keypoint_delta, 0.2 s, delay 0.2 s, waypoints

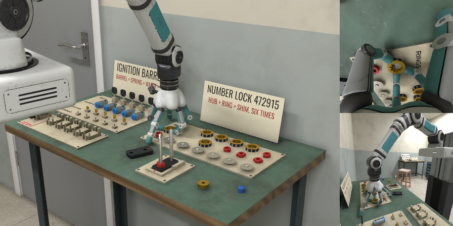R -8 595 1404, 0 100 0, 96 0 -29, 34, tips 0 -25 132, 109 -35 132, 15 20 131, -15 20 132, -108 -35 134. Base. Camera 593, -1 35 94, 100 1 0

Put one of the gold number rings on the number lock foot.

R500470500514500496486500504t500507497i487504510m497495497r504495497l511503508 B501500500
